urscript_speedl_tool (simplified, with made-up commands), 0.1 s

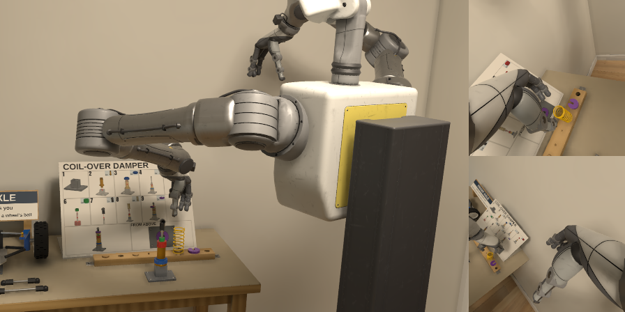R 104 151 1879, 0 100 0, -65 0 76, 104, tips 9 -10 133, 25 112 135, 7 113 135, -11 113 131. L -130 571 1826, 0 100 -2, -28 -2 -96, 51, tips 13 -17 134, 25 -84 135, 7 -85 135, -11 -44 71. Base. Camera 734, 1 21 98, 100 -6 0

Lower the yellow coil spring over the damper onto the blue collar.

right: speedl(in_tool([0.006, 0.001, -0.001, 0.00, 0.00, 0.00]), a=5)
right: rq_move(0)
right: set_thumb([0.000, 0.000, 0.000])
right: set_index([0.000, 0.000, 0.000])
right: set_middle([0.000, 0.000, 0.000])
right: set_ring([0.000, 0.000, 0.000])
left: speedl(in_tool([-0.002, 0.000, 0.096, -0.01, 0.01, -0.58]), a=5)
left: rq_move(129)
left: set_thumb([0.000, 0.000, 0.000])
left: set_index([0.000, 0.000, 0.000])
left: set_middle([0.000, 0.000, 0.000])
left: set_ring([0.000, 0.000, 0.000])
set_base([0.000, 0.000, 0.00])
